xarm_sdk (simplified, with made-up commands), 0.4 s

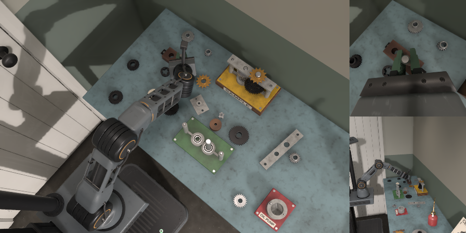R 682 133 73, 58 58 -57, 72 -70 2, 14. Base. Camera 286 -322 1251, 16 26 -95, 65 -76 -10
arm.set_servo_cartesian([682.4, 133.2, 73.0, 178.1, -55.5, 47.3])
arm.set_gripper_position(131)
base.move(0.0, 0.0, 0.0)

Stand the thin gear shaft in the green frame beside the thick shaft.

arm.set_servo_cartesian([683.1, 132.8, 96.1, 178.0, -55.5, 47.3])
arm.set_gripper_position(3)
